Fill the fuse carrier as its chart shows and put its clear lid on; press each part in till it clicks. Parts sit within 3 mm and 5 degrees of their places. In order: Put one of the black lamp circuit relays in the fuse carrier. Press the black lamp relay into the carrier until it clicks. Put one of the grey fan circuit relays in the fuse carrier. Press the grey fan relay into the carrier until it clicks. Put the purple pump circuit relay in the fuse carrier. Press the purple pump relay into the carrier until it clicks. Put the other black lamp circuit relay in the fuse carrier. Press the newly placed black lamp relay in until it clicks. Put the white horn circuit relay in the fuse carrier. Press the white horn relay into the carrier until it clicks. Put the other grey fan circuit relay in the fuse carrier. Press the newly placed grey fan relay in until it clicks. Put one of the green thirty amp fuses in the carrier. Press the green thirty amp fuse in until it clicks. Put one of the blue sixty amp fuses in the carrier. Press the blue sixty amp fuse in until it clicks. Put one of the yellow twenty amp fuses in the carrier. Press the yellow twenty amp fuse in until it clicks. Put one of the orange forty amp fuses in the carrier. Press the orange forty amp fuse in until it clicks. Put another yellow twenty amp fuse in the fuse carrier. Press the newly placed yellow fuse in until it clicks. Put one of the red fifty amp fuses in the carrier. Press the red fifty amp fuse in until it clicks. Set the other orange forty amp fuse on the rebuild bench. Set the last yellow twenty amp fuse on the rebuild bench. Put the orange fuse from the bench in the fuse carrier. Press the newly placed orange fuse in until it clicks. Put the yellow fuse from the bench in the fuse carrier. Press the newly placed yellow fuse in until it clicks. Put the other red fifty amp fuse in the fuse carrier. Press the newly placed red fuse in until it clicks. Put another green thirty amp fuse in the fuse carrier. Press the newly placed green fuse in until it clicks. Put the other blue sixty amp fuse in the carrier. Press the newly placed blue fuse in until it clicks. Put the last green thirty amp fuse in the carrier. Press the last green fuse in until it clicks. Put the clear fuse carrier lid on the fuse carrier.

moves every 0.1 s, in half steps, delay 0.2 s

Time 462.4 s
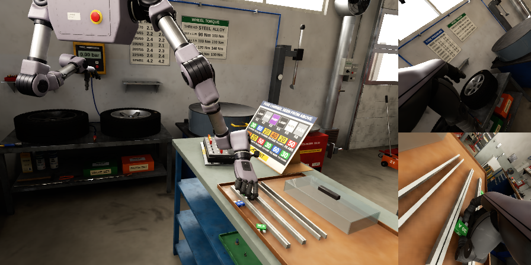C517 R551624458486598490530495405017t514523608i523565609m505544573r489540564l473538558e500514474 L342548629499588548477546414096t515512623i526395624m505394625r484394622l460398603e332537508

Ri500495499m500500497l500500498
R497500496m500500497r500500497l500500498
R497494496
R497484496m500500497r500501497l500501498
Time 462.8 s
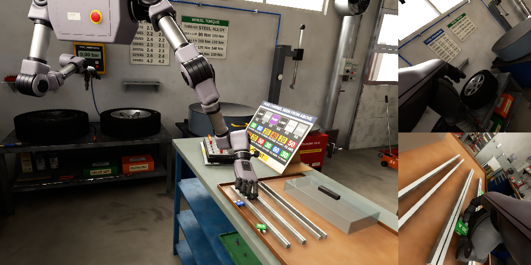C517 R551624458486598490530495405015t514524608i522564608m505544569r489540561l473538555e500514474 L342548629499588548477546415096t515512623i526395624m505394625r484394622l460398603e332537508

R500472500t501502499i500496498m500500497l500501498
R502458500t500499499i500498499m500500497
R502454500t500501500i500498500m500500499r500501500l500501499
R500470500t500503500i500497500l500501500
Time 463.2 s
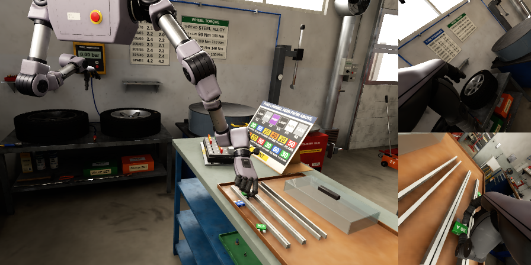C517 R550620458486598490529494405011t516527607i522561607m505544566r488541557l473539553e502510471 L341548629499588548477546414096t515512623i526395624m505394625r484394622l460398603e332537508

R498488500t500502501i500499502m500499510r500499509l500499507
Rt500504501i500498502
Rt500505501i500497502
Ri500495500m500501502
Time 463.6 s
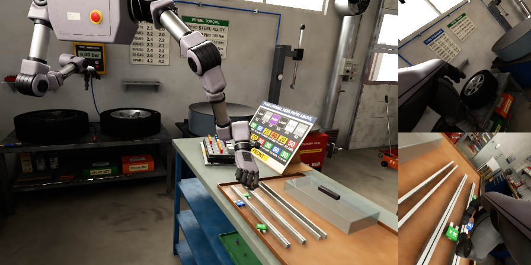C517 R550615458486598490529494405008t516528608i522559609m505543570r489541562l473538556e506502467 L341548629499588548477546414096t515512623i526395624m505394625r484394622l460398603e332537508

Rt500505500i500495500
Rt500504500i500494500
Rt500504500
Rt500504500
